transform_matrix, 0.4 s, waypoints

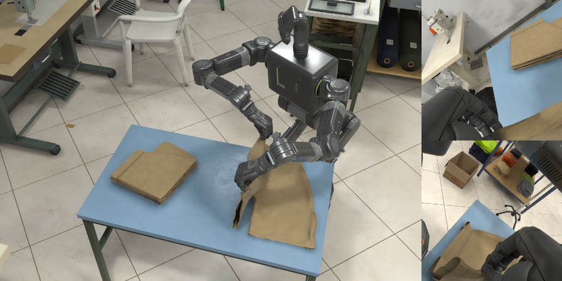R 375 93 184, 1 -1 -100, -57 82 -1, 0, tips 14 52 119, 22 57 125, 5 59 126, -13 51 122, -28 53 109. L 671 300 272, 2 -2 -100, -68 74 -3, 0, tips 15 -45 122, 23 -58 126, 4 -58 126, -13 -50 122, -28 -52 110. Base. Camera 1492 1056 1565, -47 -54 -70, -75 66 -1
right matrix: -0.819 -0.574 0.008 0.375 -0.574 0.819 -0.013 0.093 0.001 -0.015 -1.000 0.184; gripper: 0.000; thumb: 0.014 0.052 0.119; index: 0.022 0.057 0.125; middle: 0.005 0.059 0.126; ring: -0.013 0.051 0.122; little: -0.028 0.053 0.109
left matrix: -0.735 -0.677 0.018 0.671 -0.678 0.735 -0.022 0.300 0.002 -0.028 -1.000 0.272; gripper: 0.000; thumb: 0.015 -0.045 0.122; index: 0.023 -0.058 0.126; middle: 0.004 -0.058 0.126; ring: -0.013 -0.050 0.122; little: -0.028 -0.052 0.110
base: 0.000 0.000 0.000

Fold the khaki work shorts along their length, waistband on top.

right matrix: -0.819 -0.574 -0.002 0.355 -0.574 0.819 0.004 0.116 0.000 0.005 -1.000 0.174; thumb: 0.021 0.079 0.101; index: 0.019 0.035 0.115; middle: 0.005 0.044 0.119; ring: -0.013 0.051 0.121
left matrix: -0.733 -0.680 0.003 0.648 -0.680 0.733 -0.007 0.334 0.003 -0.007 -1.000 0.262; thumb: 0.021 -0.079 0.099; index: 0.020 -0.033 0.113; middle: 0.005 -0.043 0.119; ring: -0.013 -0.051 0.122; little: -0.028 -0.053 0.110
